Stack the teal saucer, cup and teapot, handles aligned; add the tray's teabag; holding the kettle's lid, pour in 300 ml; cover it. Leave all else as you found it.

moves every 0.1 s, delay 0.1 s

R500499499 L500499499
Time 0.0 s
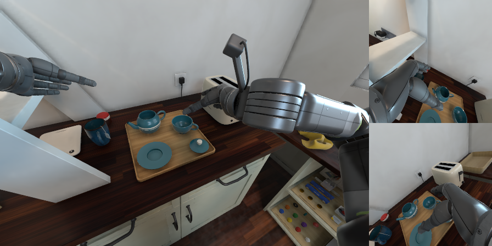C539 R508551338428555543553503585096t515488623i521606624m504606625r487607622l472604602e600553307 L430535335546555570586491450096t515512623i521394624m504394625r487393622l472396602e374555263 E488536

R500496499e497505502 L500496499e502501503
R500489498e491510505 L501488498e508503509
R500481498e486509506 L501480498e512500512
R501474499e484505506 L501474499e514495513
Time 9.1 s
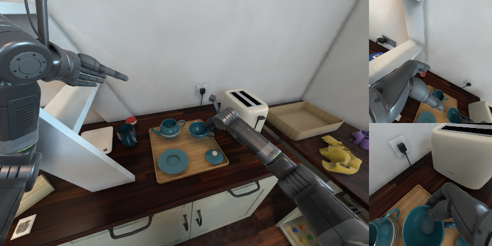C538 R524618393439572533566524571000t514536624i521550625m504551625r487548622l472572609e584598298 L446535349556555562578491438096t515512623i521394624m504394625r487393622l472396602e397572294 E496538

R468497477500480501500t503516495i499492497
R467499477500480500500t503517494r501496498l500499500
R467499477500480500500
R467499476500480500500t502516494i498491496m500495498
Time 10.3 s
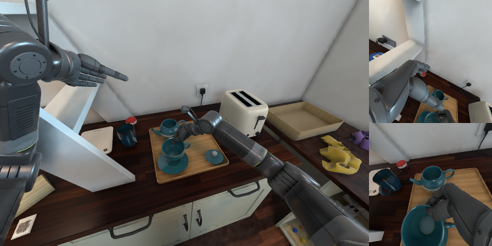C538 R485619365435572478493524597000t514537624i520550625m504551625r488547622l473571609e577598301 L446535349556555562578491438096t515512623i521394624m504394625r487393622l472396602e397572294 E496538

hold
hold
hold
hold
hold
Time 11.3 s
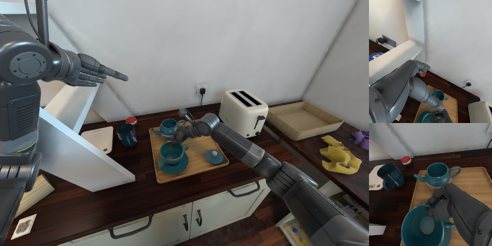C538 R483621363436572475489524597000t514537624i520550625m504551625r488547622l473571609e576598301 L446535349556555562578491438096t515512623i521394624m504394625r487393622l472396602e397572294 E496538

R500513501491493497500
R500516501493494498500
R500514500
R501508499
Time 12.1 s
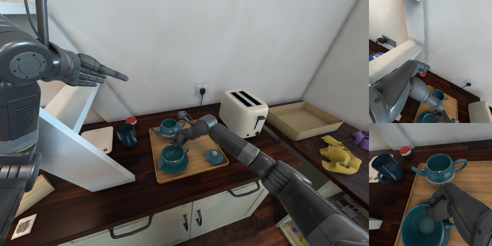C538 R483628364440572465483532593000t515537624i520550625m504551625r488547622l473570609e573598302 L446535349556555562578491438096t515512623i521394624m504394625r487393622l472396602e397572294 E496538

Rt501504499i500498499m500499499r500499500
R500498498t500499500i500501500m500501500r500501500l500501500
Rt500499500i500501500m500502500r500502500l500502500
R500497499t500498500i500502500m500502500r500503500l500503500
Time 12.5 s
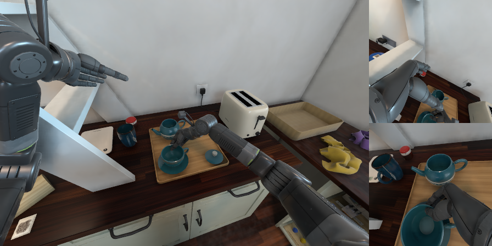C538 R483628363440572464483532593001t515535624i520551625m504552625r487548622l473570609e573598302 L446535349556555562578491438096t515512623i521394624m504394625r487393622l472396602e397572294 E496538

Rt500498500i500503500m500503500r500503500l500504500
R501494500t500494500i499507500m500507500r500507500l500506500
R501481499t500489500i500515501m500512500r500515500l500510500
R500466500501500500500t500485500i500515500m500513500r500520501l500511500
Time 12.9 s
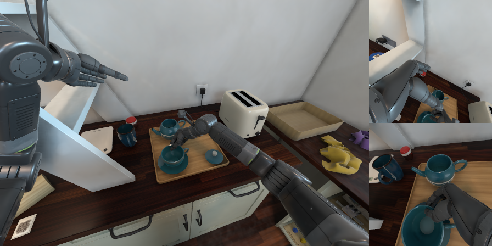C538 R483626363440572464483532593010t515532624i520556625m504557625r487553622l473576610e572598302 L446535349556555562578491438096t515512623i521394624m504394625r487393622l472396602e397572294 E496538

R499457505503500500500t500490500i501513500m500513500r500514500l500507500
R498456513506501500500t500496500r500509500
R496470526512502501500i501504500r500505499l500499500
R495486538517502502500l500498500
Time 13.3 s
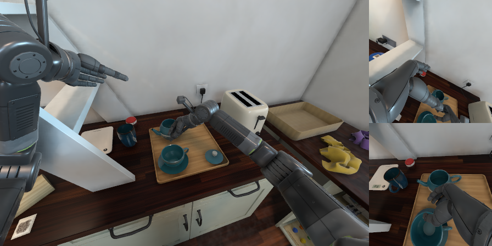C538 R482610368440574470484526595036t515520624i521571625m504571625r487570622l472585610e572592306 L446535349556555562578491438096t515512623i521394624m504394625r487393622l472396602e397572294 E496538

R494496543519502503500l500498500e487496505
R493497544520502503500l500497500
R494498544521503503500l500496500
R494498544521503503500l500496500
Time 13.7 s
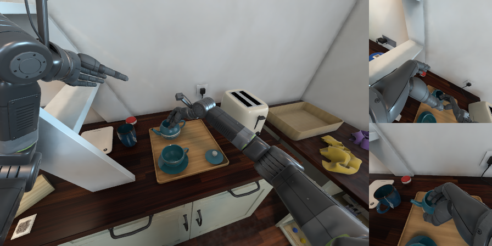C538 R479608386436577491486500599037t515521624i521572625m504572625r487573621l473582610e567589309 L446535349556555562578491438096t515512623i521394624m504394625r487393622l472396602e397572294 E496538

R494498545521503502500l500495500
R494498541519503502500l500495500
R497499526512503502500
R500499510506502501500
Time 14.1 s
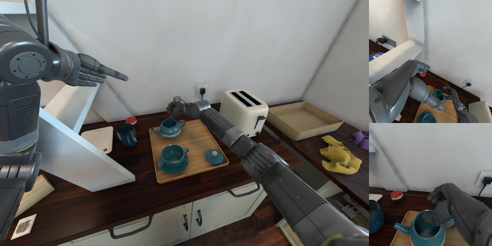C538 R477607405434574513489473596037t515521624i521572625m504572625r487573621l473576610e557588310 L446535349556555562578491438096t515512623i521394624m504394625r487393622l472396602e397572294 E496538

hold
hold
hold
hold
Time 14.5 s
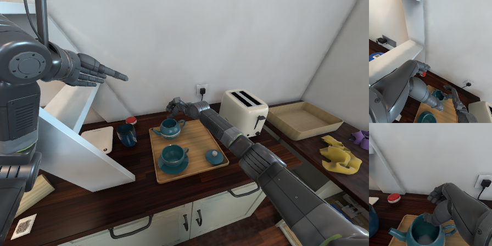C538 R477607406434573516491471595037t515521624i521572625m504572625r487573621l473575610e555588310 L446535349556555562578491438096t515512623i521394624m504394625r487393622l472396602e397572294 E496538

R501516500
R501532502
R500537506
R500528509
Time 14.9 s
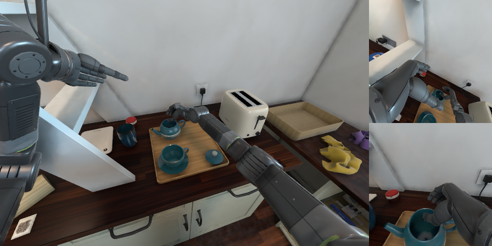C538 R477616407434573516491471595037t515521624i521572625m504572625r487573621l473575610e553590309 L446535349556555562578491438096t515512623i521394624m504394625r487393622l472396602e397572294 E496538

R500516506
R501505502
hold
hold
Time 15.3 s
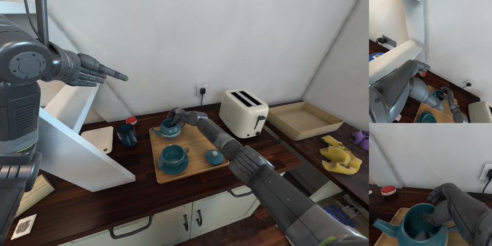C538 R477622409434573516491471595037t515521624i521572625m504572625r487573621l473575610e547590309 L446535349556555562578491438096t515512623i521394624m504394625r487393622l472396602e397572294 E496538

hold
hold
Rt500504500i500495500m500495500r500495500l500496500
hold
Rt500504500i500495500l500496500
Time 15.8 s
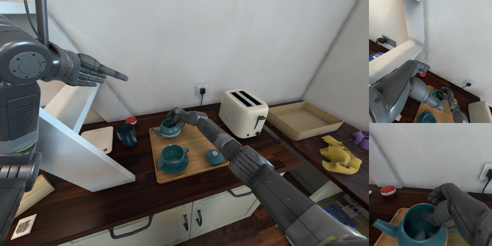C538 R476622410434573516491471595033t515522624i521570626m504570625r487571621l473573610e547589309 L446535349556555562578491438096t515512623i521394624m504394625r487393622l472396602e397572294 E496538

Rt500504500i500494500m500495500r500495500l500495500
Rt500504500i500495500m500495500r500495500l500495500
Rt500504500i500494500m500495500l500495500
Rt500504500i500494500m500495500r500495500l500494500
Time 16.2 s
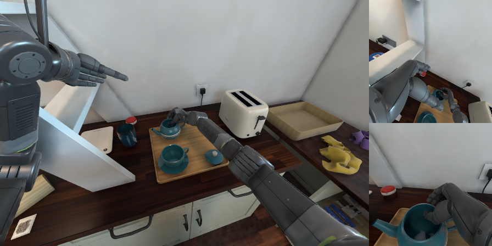C538 R476622410434573516491471595022t515527624i521563626m504564625r487565621l473567610e547589309 L446535349556555562578491438096t515512623i521394624m504394625r487393622l472396602e397572294 E496538

Rt500504500i500494500m500495500r500495500l500494500
Rt500504500i500494500m500495500r500495500l500494500
Rt500504500i500494500m500495500r500495500l500494500
Rt500504500i500494500m500495500r500495500l500494500
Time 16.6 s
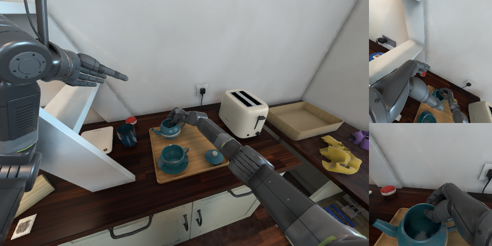C538 R476622410434573516491471595011t515531624i521557626m504558625r487559621l472560610e547589309 L446535349556555562578491438096t515512623i521394624m504394625r487393622l472396602e397572294 E496538

Rt500504500i500495499m500495500r500495500l500494500
Rt500505500i500497499m500497500r500495500
Rt500505500m500500499r500495500
R500490498t500505500i500499500r500497500
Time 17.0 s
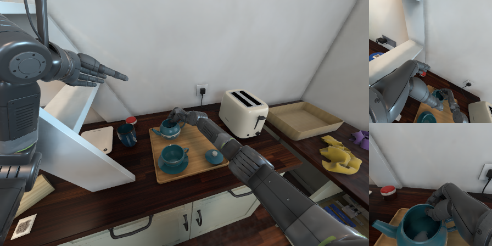C538 R477622410434573516491471595002t515536624i521552626m504554626r487553622l472553610e547589309 L446535349556555562578491438096t515512623i521394624m504394625r487393622l472396602e397572294 E496538

R501475498t500501500m500499500r500497500l500498500
R501458499t501509497i499495498m501496499r500495500l500496500e513485507
R502448499t503518493i499491496m501494498r501496498
R502450489t504526490i499490495m501493497r502494497
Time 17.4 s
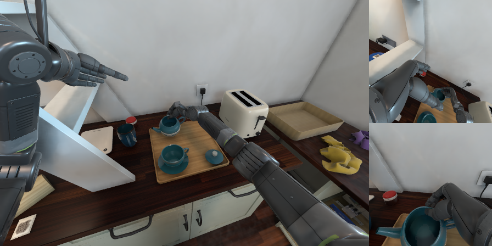C538 R476611410434573517491470595002t514535625i521550625m504554626r486552623l472551610e550587310 L446535348556555562578491438096t515512623i521394624m504394625r487393622l472396602e397572294 E496538

R506461473t504522491r502494497
R508477459499500500500i499491496m500494497r501495498
R509489451
R509496447
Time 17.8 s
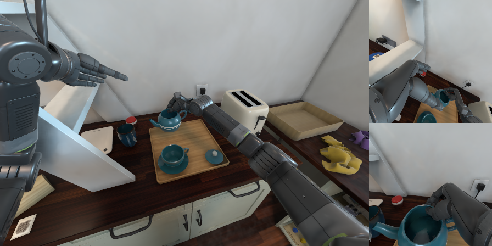C538 R478598398434574517491470595000t514538624i521550624m504553625r487551622l472549610e562587310 L446535348556554562578491438096t515512623i521394624m504394625r487393622l472396602e397572294 E496538

R509500446
R509500446e529519481
R508500446e526516482
R508502450e522515482
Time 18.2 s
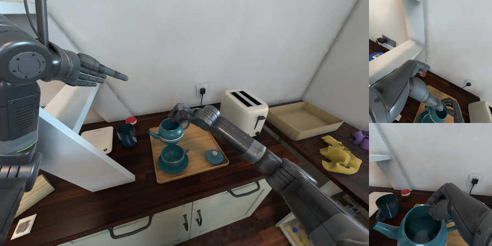C538 R482598377434573517492470595000t514538624i520550624m504553625r487551622l472549610e575596303 L446535349556555562578491438096t515512623i521394624m504394625r487393622l472396602e397572294 E496538

R506508459e516515483
R505509473e511510487
R502505487e505505494
Re501500499
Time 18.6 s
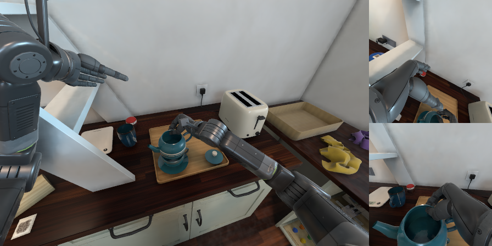C538 R484601362434573517491470595000t514538624i520550624m504553625r487551622l472549610e582603296 L446535349556555562578491438096t515512623i521394624m504394625r487393622l472396602e397572294 E496538

R500499499499500500500
hold
hold
R500505499497501499500
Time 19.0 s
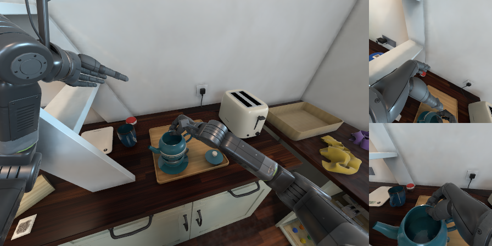C538 R484602362434573517491471595000t514538624i520550624m504553625r487551622l472549610e583603295 L446535349556555562578491438096t515512623i521394624m504394625r487393622l472396602e397572294 E496538

R499511500495501498500
R499515500496501498500
R500513499
R501508499
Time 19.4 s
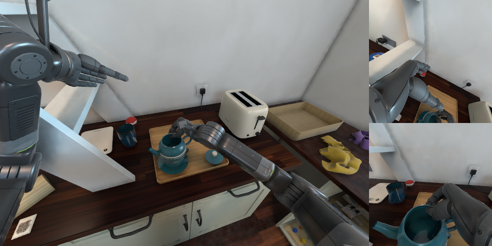C538 R484607362436575514492475597000t514538624i520550624m504553625r487551622l472549610e581604295 L446535349556555562578491438096t515512623i521394624m504394625r487393622l472396602e397572294 E496538

hold
Rt504519493m501493497r501495497
hold
R501501499t503515495i500493497m500495498r501496498
Rt501505498i500498499m500498499r500499500
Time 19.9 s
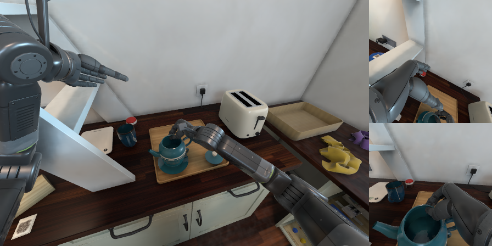C538 R484608363436575514492475596000t514538624i521550625m505553625r487551622l472549610e581605294 L446535349556555562578491438096t515512623i521394624m504394625r487393622l472396602e397572294 E496538

Rt499500500i500501500m499501500r500501501l500501500
Rt500499500i500501500m500502500r500502500l500502500
Rt500499500i500502500m500502500r500502500l500503500
Rt500498500i500502500m500503500r500503500l500503500
Rt500494500i500508500m500507500r500507500l500507500
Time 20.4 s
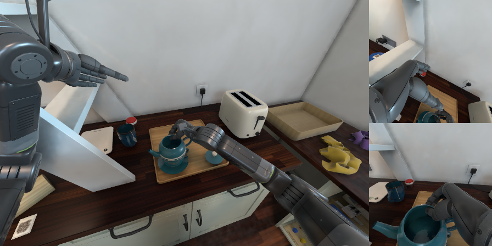C538 R484608363436575514492475597002t514536624i521552625m504555625r487553622l472551610e581605294 L446535349556555562578491438096t515512623i521394624m504394625r487393622l472396602e397572294 E496538

Rt500489500i500514500m500512500r500513500l500516500
Rt501488500i500518500m500513500r500517500l500518500
R500498498501500500500t501492500i500512501r500512499l500510500
Rl500508499
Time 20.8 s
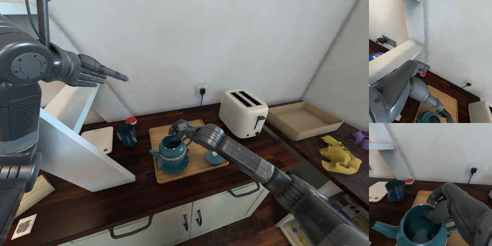C538 R484609362436576514492475597024t514527624i521565625m504566625r487565622l472565610e581605294 L446535349556555562578491438096t515512623i521394624m504394625r487393622l472396602e397572294 E496538

R500499499
R501497498
R503486493502499501500l500501500
R508474487503500503500e512494500
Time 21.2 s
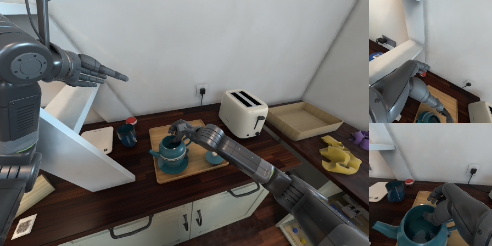C538 R484608362436576515492475596033t515523624i521571626m504570625r487571621l472573609e581605294 L446535349556555562578491438096t515512623i521394624m504394625r487393622l472396602e397572294 E496538

R523469486502504504500
R537471488500508504500
R546474492498511504500
R549477493497512505500
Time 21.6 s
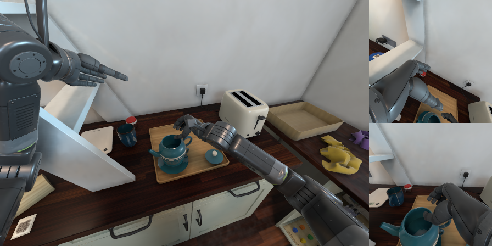C538 R492597358434572520499472596033t515523624i521571626m504570625r487571621l472573609e589603292 L446535349556555562578491438096t515512623i521394624m504394625r487393622l472396602e397572294 E496538

R551481494497513505500
R553487494496514505500e533491478
R553493493496514505500e534490474
R554498493497514504500
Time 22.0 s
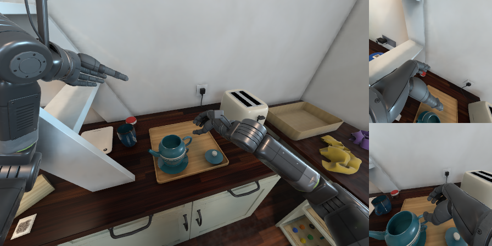C538 R513589356433568529518477596033t515523624i521571626m504570625r487571621l472573609e602600284 L446535349556555562578491438096t515512623i521394624m504394625r487393622l472396602e397572294 E496538

R555500493497514504500
R554500493497514505500
R554499493496514505500
R552499493496514505500e530476465
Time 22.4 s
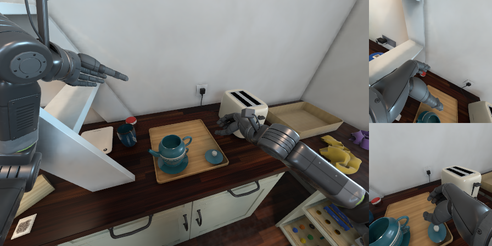C538 R536589354436565540539483591033t515523624i521571626m504570625r487571621l472573609e615596270 L446535349556555562578491438096t515512623i521394624m504394625r487393622l472396602e397572294 E496538

R553500493497514505500
R553500493497514504500
R551500493497514504500
R548499494497513504500e521451468
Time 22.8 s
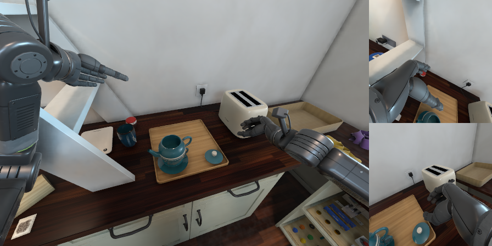C538 R558589351440563549557491582033t515523624i521571626m504570625r487571621l472573609e627585255 L446535349556555562578491438096t515512623i521394624m504394625r487393622l472396602e396572294 E496538

R541499495497511504500e515456474
R532498496498509503500e506485480
R527500496498508502500e498520483
R527500497498508502500
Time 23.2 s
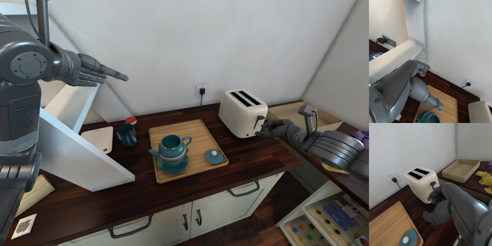C538 R575589350445562556570498572033t515523624i521571626m504570625r487571621l472573609e633570244 L446535349556555562578491438096t515512623i521394624m504394625r487393622l472396602e396572294 E496538

R518500498
hold
hold
hold
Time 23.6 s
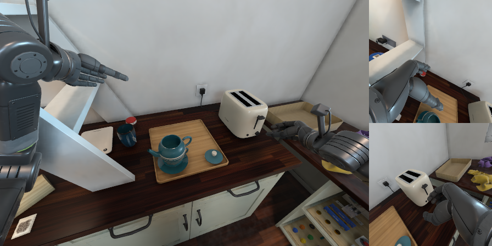C538 R583589349447561559575500567033t515523624i521571626m504570625r487571621l472573609e631578240 L446535349556555562578491438096t515512623i521394624m504394625r487393622l472396602e396572294 E496538

hold
hold
R497499499
hold
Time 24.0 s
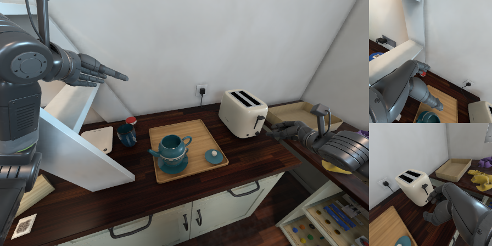C538 R583589349448562559575500567033t515523624i521571626m504570625r487571621l472573609e632578240 L446535349556555562578491438096t515512623i521394624m504394625r487393622l472396602e396572294 E496538

hold
hold
B496499503
B486495512
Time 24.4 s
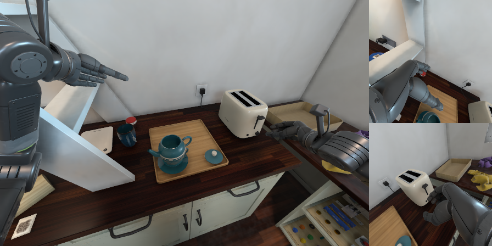C538 R583589349448562559575500567033t515523624i521571626m504570625r487571621l472573609e632578240 L446535349556555562578491438096t515512623i521394624m504394625r487393622l472396602e396572294 E496538

B472489525
R501497494 B460483536
B451479543
B448478545
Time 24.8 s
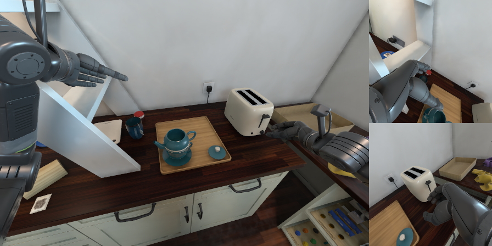C539 R583589348448562559575500567033t515523624i521571626m504570625r487571621l472573609e631578238 L447535348556554562578491438096t515512623i521394624m504394625r487393622l472396602e397572297 E496538

B450479543
B458483537
B470488526
B485494513
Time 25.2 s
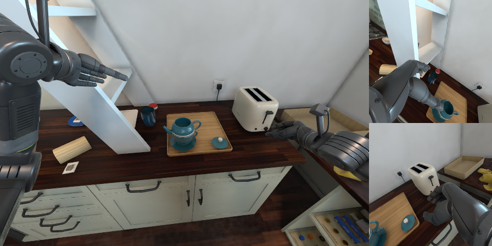C538 R582589350447561559575500567033t515523624i521571626m504570625r487571621l472573609e630578243 L446534349556554563578492438096t515512623i521394624m504394625r487393622l472396602e395572299 E496538

hold
hold
hold
hold
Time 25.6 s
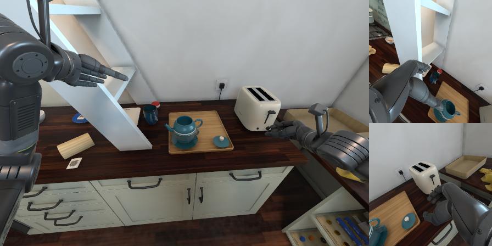C538 R582589349448562559575500567033t515523624i521571626m504570625r487571621l472573609e632577240 L446536350556555562578491438096t515512623i521394624m504394625r487393622l472396602e396572294 E496538

hold
hold
hold
hold
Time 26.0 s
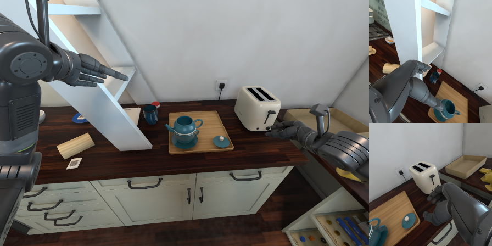C538 R582589349447562559575500567033t515523624i521571626m504570625r487571621l472573609e631578240 L446535349556555562578491438096t515512623i521394624m504394625r487393622l472396602e396572295 E496538

hold
hold
hold
Li499500500m500510500r500504501
Li497500500m500534493r500524499l501512505
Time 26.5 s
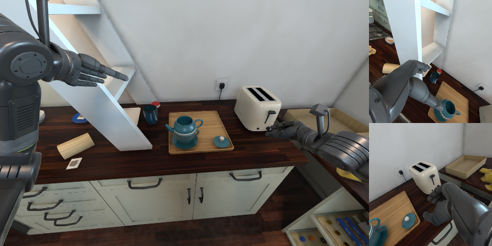C538 R583589349448562559575500567033t515523624i521571626m504570625r487571621l472573609e632578240 L446535349556555562578491438096t515512623i521394624m504394625r487393622l472396602e396572294 E496538

Li495500500m501555471r501558481l505543504
Li495500500m502550457r502560455l507563481
Lm502528461r502540450l505551457
Lm501509479r502512466l503524457
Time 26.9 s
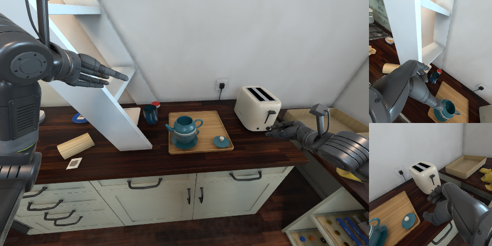C538 R583589349448562559575500567033t515523624i521571626m504570625r487571621l472573609e632578240 L446535349556555562578491438076t515512623i517395624m505448600r488448604l476438606e396572294 E496538

Lm501502492
Lm500501494l501499491
Lr500500498
Lm500500497r500500498l500499497
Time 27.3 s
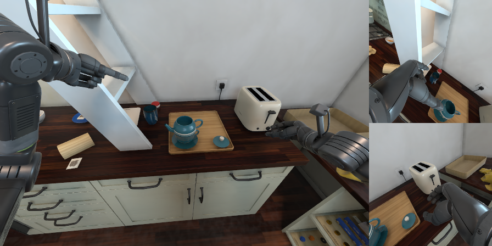C538 R583589349448562559575500567033t515523624i521571626m504570625r487571621l472573609e632578240 L446535349556555562578491438072t515512623i515395624m506457577r490460570l479462563e396572294 E496538

Lr500500498
Lr500500498
Lr500500498
hold
hold
Lr500499499
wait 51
L497501498500501501500i500502501
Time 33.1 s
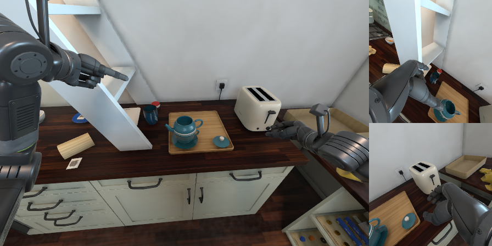C538 R583589349448562559575500567033t515523624i521571626m504570625r487571621l472573609e632578240 L446535349556555562578491438072t515512623i515395624m506457574r490460566l479461560e396572294 E496538

L486512494500506505500t500494502i500512502e472503478
L474525490500512509500t500489501i500517499e449506455
L466532486499515511500t500489501i500514497e448512445
L465533485499517511500t500489499i500510490e459517444
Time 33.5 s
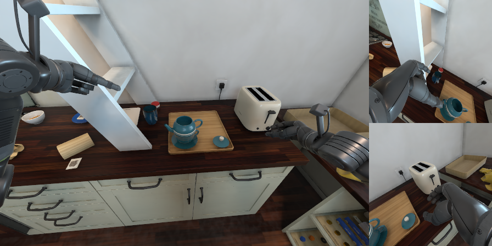C538 R582589349447562559575500567033t515523624i521571626m504570625r487571621l472573609e631578240 L440542346557560556571498430057t515504625i515410625m506457574r490460566l479461560e386573286 E496538

L467532486500517512500t500491496i501510484e468519446
L469533487500516512500t500489490i500506490e475519447
L470533488499516512500t500488483i500503492e480513450
L469532490499516512500t501490492i500502499e482507450
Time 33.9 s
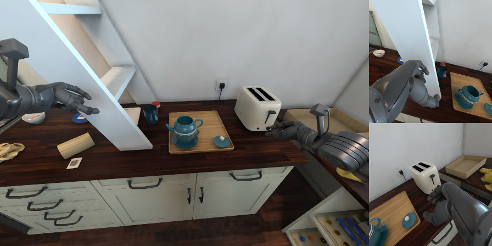C538 R583589349448562559575500567033t515523624i521571626m504570625r487571621l472573609e632578240 L427556340558569542552508415037t516491618i516420610m506457574r490460566l479461560e372581264 E496538

L468533492500516512500t500491501i502511495m500500498r500500498l500500498e486504453
L468532493500516512500t500501500i500501499m500499500r500500501l501500500e490503460
L468532495499516512500t499498497i500503498m499500500r500501500e495505470
L468533498499516512500t500502493i499495501m500500501r500500501l500500501e498505478
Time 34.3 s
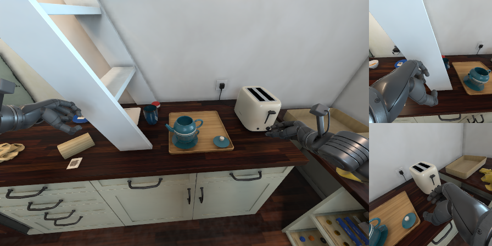C538 R583589349447562559575500567033t515523624i521571626m504570625r487571621l472573609e632578240 L414570337554579529529515406027t516483613i516426607m506456573r490460565l479461559e366583245 E496538

L469532500500516512500e500505485
L469532502500516512500
L469533504499516512500
L468533505499516512500
